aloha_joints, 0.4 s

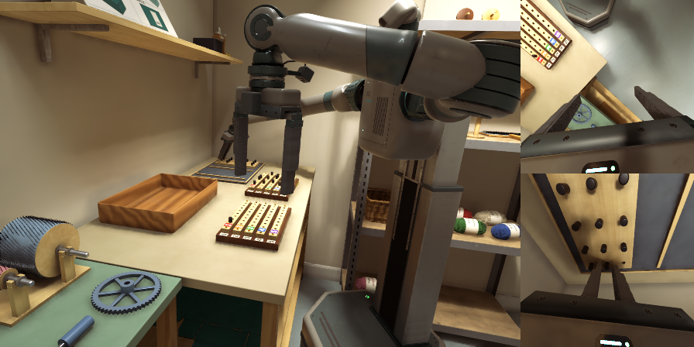R joints 56 71 -66 57 74 -53 27, 616 -823 827, 34 -26 -90, 61 80 0, 25. L joints 97 62 -85 92 -86 101 -119, 603 458 1066, 0 0 -100, -50 87 0, 128. Torso joints 712. Base. Camera 708 1022 1229, -17 -95 -26, -99 16 5
[1.701, 1.077, -1.490, 1.608, -1.498, 1.759, -2.076, 1.00, 0.975, 1.234, -1.160, 0.990, 1.296, -0.922, 0.464, 0.19, 0.712, 0.000, 0.000, 0.000]

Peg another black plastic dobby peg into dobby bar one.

[1.701, 1.077, -1.490, 1.608, -1.498, 1.760, -2.076, 1.00, 0.967, 1.226, -1.159, 0.975, 1.299, -0.914, 0.457, 0.06, 0.712, 0.000, 0.000, 0.000]
